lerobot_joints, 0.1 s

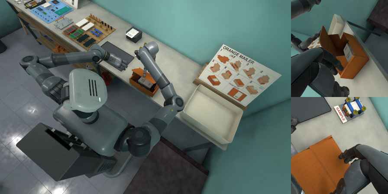R joints 71 27 -54 91 69 -104 51, 543 21 974, -48 -21 -85, 81 25 -52, 96, tips 17 -15 121, 29 105 124, 6 107 125, -18 107 121. L joints 0 83 -7 133 97 -37 -61, 502 215 936, 53 -10 -84, -6 99 -15, 40, tips 17 -19 124, 26 -75 125, 6 -75 124, -15 -75 121. Torso joints 614. Base. Camera 4 -237 1775, 41 17 -89, 55 -83 10
{"right_j1.pos": 71.2, "right_j2.pos": 26.8, "right_j3.pos": -53.6, "right_j4.pos": 91.1, "right_j5.pos": 68.8, "right_j6.pos": -104.5, "right_j7.pos": 51.1, "right_grip.pos": 100, "right_thumb_x.pos": 16.8, "right_thumb_y.pos": -14.7, "right_thumb_z.pos": 121.2, "right_index_x.pos": 29.0, "right_index_y.pos": 105.4, "right_index_z.pos": 123.7, "right_middle_x.pos": 5.6, "right_middle_y.pos": 106.8, "right_middle_z.pos": 125.0, "right_ring_x.pos": -18.0, "right_ring_y.pos": 107.5, "right_ring_z.pos": 121.3, "left_j1.pos": -0.5, "left_j2.pos": 82.7, "left_j3.pos": -6.8, "left_j4.pos": 133.0, "left_j5.pos": 96.5, "left_j6.pos": -36.8, "left_j7.pos": -60.5, "left_grip.pos": 42, "left_thumb_x.pos": 16.5, "left_thumb_y.pos": -18.5, "left_thumb_z.pos": 123.6, "left_index_x.pos": 26.1, "left_index_y.pos": -75.1, "left_index_z.pos": 124.8, "left_middle_x.pos": 5.6, "left_middle_y.pos": -75.0, "left_middle_z.pos": 124.4, "left_ring_x.pos": -15.1, "left_ring_y.pos": -75.0, "left_ring_z.pos": 121.0, "t1.pos": 614.2, "forward.pos": 0.0, "left.pos": 0.0, "turn_left.pos": 0.0}

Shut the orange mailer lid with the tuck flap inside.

{"right_j1.pos": 71.1, "right_j2.pos": 26.8, "right_j3.pos": -53.6, "right_j4.pos": 91.2, "right_j5.pos": 68.8, "right_j6.pos": -104.5, "right_j7.pos": 51.1, "right_grip.pos": 100, "right_thumb_x.pos": 16.7, "right_thumb_y.pos": -13.4, "right_thumb_z.pos": 121.8, "right_index_x.pos": 29.3, "right_index_y.pos": 106.0, "right_index_z.pos": 123.7, "right_middle_x.pos": 5.6, "right_middle_y.pos": 107.0, "right_middle_z.pos": 125.0, "right_ring_x.pos": -18.5, "right_ring_y.pos": 107.4, "right_ring_z.pos": 121.3, "left_j1.pos": 13.8, "left_j2.pos": 80.9, "left_j3.pos": -13.9, "left_j4.pos": 124.9, "left_j5.pos": 101.7, "left_j6.pos": -49.1, "left_j7.pos": -53.5, "left_grip.pos": 50, "left_thumb_x.pos": 16.5, "left_thumb_y.pos": -12.5, "left_thumb_z.pos": 123.6, "left_index_x.pos": 27.1, "left_index_y.pos": -81.1, "left_index_z.pos": 124.8, "left_middle_x.pos": 5.6, "left_middle_y.pos": -81.0, "left_middle_z.pos": 124.4, "left_ring_x.pos": -16.1, "left_ring_y.pos": -81.0, "left_ring_z.pos": 121.0, "t1.pos": 614.2, "forward.pos": 0.0, "left.pos": 0.0, "turn_left.pos": 0.0}
